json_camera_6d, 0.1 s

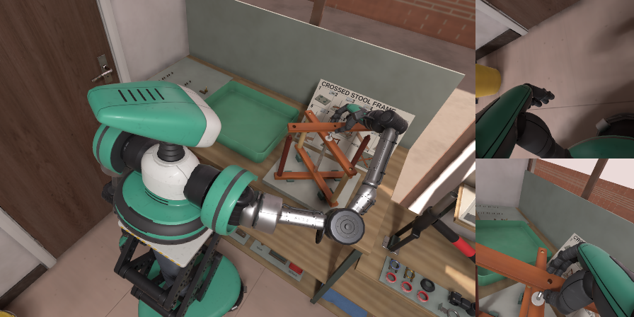R 352 -118 1010, -38 41 83, -2 -90 44, 24, tips 14 26 124, 25 64 126, 7 65 125, -10 43 56, -22 42 50. L -557 475 1550, 38 74 55, 92 -22 -34, 96, tips 15 12 123, 21 -106 124, 4 -106 125, -13 -107 122, -28 -104 102. Base. Camera 1829, 6 -66 -75
{"right": {"position": [0.352, -0.118, 1.010], "rotation": [-0.923, -0.148, -0.356, -0.025, -0.899, 0.437], "gripper": 0.024, "thumb": [0.014, 0.026, 0.124], "index": [0.025, 0.064, 0.126], "middle": [0.007, 0.065, 0.125], "ring": [-0.010, 0.043, 0.056], "little": [-0.022, 0.042, 0.050]}, "left": {"position": [-0.557, 0.475, 1.550], "rotation": [0.130, -0.634, 0.762, 0.917, -0.216, -0.336], "gripper": 0.096, "thumb": [0.015, 0.012, 0.123], "index": [0.021, -0.106, 0.124], "middle": [0.004, -0.106, 0.125], "ring": [-0.013, -0.107, 0.122], "little": [-0.028, -0.104, 0.102]}, "base": [0.000, 0.000, 0.000]}

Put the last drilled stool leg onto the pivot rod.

{"right": {"position": [0.351, -0.114, 1.008], "rotation": [-0.924, -0.157, -0.349, -0.012, -0.899, 0.437], "gripper": 0.009, "thumb": [0.019, 0.062, 0.109], "index": [0.021, 0.043, 0.118], "middle": [0.005, 0.047, 0.117], "ring": [-0.010, 0.043, 0.056], "little": [-0.022, 0.042, 0.050]}, "left": {"position": [-0.557, 0.475, 1.550], "rotation": [0.130, -0.634, 0.762, 0.917, -0.216, -0.336], "gripper": 0.096, "thumb": [0.015, 0.012, 0.123], "index": [0.021, -0.106, 0.124], "middle": [0.004, -0.106, 0.125], "ring": [-0.013, -0.107, 0.122], "little": [-0.028, -0.104, 0.102]}, "base": [0.000, 0.000, 0.000]}
